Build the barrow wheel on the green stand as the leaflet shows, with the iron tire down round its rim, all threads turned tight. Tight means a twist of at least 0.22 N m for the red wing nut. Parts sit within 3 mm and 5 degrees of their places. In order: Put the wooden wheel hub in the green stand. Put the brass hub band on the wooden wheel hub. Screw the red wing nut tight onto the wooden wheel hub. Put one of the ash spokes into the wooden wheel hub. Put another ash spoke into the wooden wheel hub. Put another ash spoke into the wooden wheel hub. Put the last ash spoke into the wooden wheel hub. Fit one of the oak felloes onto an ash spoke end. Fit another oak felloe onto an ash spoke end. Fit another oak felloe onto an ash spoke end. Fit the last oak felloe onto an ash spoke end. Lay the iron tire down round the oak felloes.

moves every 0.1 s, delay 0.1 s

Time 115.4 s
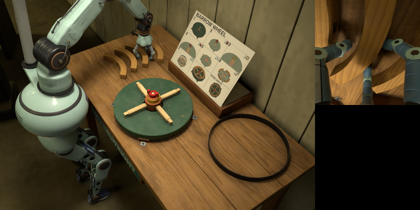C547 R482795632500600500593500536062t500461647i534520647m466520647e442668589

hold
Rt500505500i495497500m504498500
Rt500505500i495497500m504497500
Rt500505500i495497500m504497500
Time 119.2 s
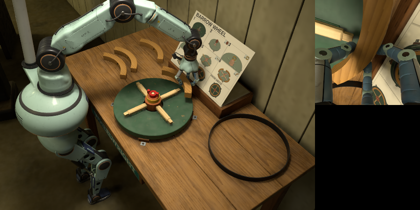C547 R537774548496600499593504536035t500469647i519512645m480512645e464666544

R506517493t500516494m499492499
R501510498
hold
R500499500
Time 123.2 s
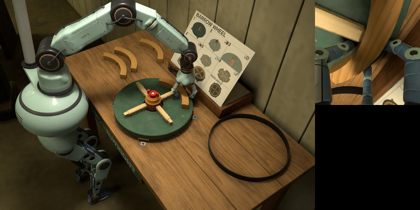C547 R532782539499600498590501543056t500464646i531518646m469518646e464665539

R489468509500503485500
R480467517501503480500
R469470529504502477500
R464477537505500477500
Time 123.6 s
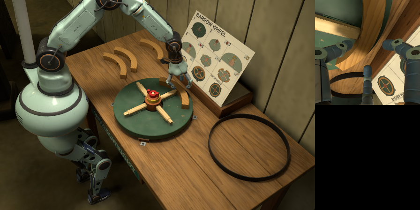C547 R527770545523597499589479540061t500461646i534519646m467519646e452651541

R471486531505499482500
R482494522505498489500
R489498516504499492500
R489498517504499493500
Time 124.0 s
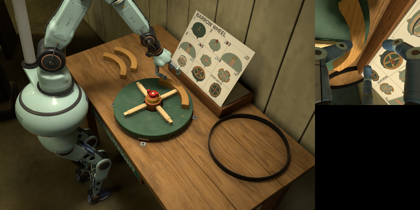C547 R516764558547588507580454538062t500461646i534519646m467519646e436638546

R488497519504498493500
R487496520505498492500
R482496532509497488500
R476497547512495485500
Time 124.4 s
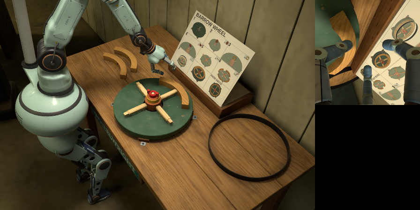C547 R511762566557581514573443537062t500461646i534519646m467520646e433636547

R476498556512494490500
R480500559510494498500
R486502560508494504500
R491504562506494508500
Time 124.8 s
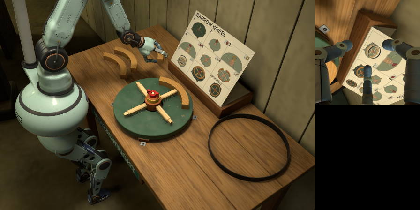C547 R502761591563571531564430532062t500461646i534519646m467520646e431637555

R496506563501496515500
R499509564495497522500
R502511564491498525500
R505514562488500525500
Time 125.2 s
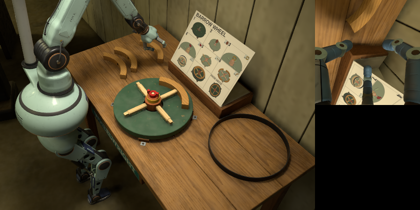C547 R500765619541585532578449536062t500461646i534519646m467520646e432641565

R506518555486502523500
R506521544485504522500
R505521529485505519500
R504519515487505514500
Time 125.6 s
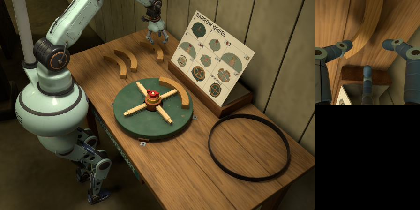C547 R502774640510599510591487539062t500461646i534519646m467520646e442660582

R502512506492503508500
hold
hold
hold
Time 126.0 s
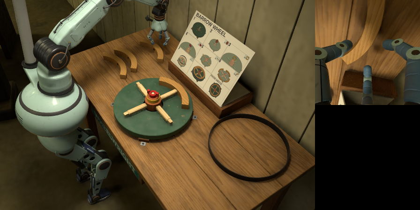C547 R503778642500600500593500536062t500461646i534519646m467520646e447675589

R502514500
R502527500
R502530500
R501525501
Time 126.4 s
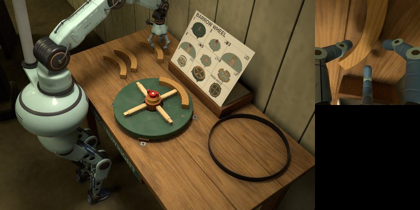C547 R503786642500600500593500536062t500461646i534519646m467520646e448678590

R500522500
R500519500
R500512500
hold
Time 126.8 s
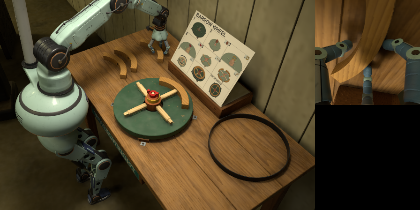C547 R503795642500600500593500536062t500461646i534519646m467520646e450685592

R500500500
hold
Rt500504500i496498500m503498500
R501501499
R501501499500501500500t500504500i496498500
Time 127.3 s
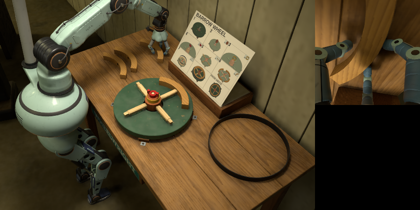C547 R503795642500600500593500536059t500463646i533518646m468519646e450685591

Rt500504500i496498500m503498500
Rt500504500i496498500m503498500
Rt500504500i496498500m503498500
Rt500504500i496498500m503498500
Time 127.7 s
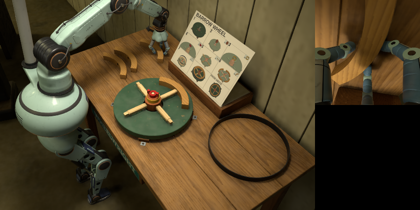C547 R504795642500600500594500535048t500469646i528516646m472516646e450685591

Rt500504500i496498500m503498500
Rt500499500i501500500m503498500
Rt500501500i500499500m500500501
Rt500505499i495496498m504497499
Rt500510497i489493496m509494497
Rt500512496i486491495m513492495
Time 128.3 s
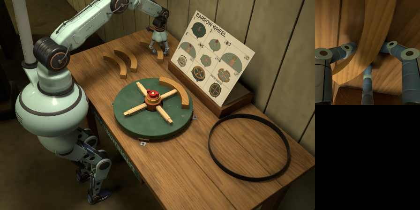C547 R504795642500600500594500535043t500470647i525515646m474515646e450685591

Ri489492496
Rt500513495i492491496m508492496
Ri495491497m504492497
Rt500512496i496490497m503491498
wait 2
R500490499500498500500t500513496i497489497m503490497
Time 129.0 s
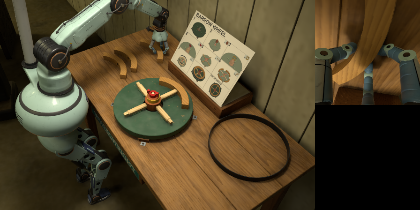C547 R504795642500600500594500535035t500471647i519514645m481514645e450685591

R499480497500494500500
R492476488500487500500i498489497m502491497
R484475478500480500500t500514495m501491498
R478478469500477500500
